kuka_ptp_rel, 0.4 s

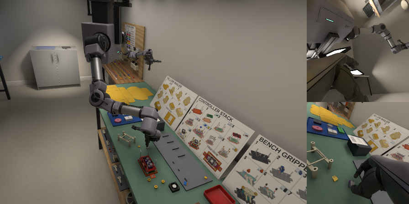R joints 16 38 73 74 -94 -82, 432 -441 47, -9 4 -100, 24 97 2, 9, tips 15 29 125, 22 64 126, 5 43 74, -11 40 66, -27 38 60. L joints -11 53 138 158 -36 -166, 359 107 416, 74 -64 18, 66 65 -39, 96, tips 15 12 123, 26 -105 124, 5 -106 125, -16 -106 122, -40 -102 103. Torso joints 538. Base. Camera 535 -1269 727, -10 89 -44, 99 15 7

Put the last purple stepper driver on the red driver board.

R: PTP_REL {A1 -11.84, A2 5.68, A3 11.88, A4 3.84, A5 19.66, A6 25.43}
R: GRIP(9.1)
L: PTP_REL {A1 0.10, A2 -0.03, A3 -0.06, A4 -0.06, A5 -0.04, A6 0.09}
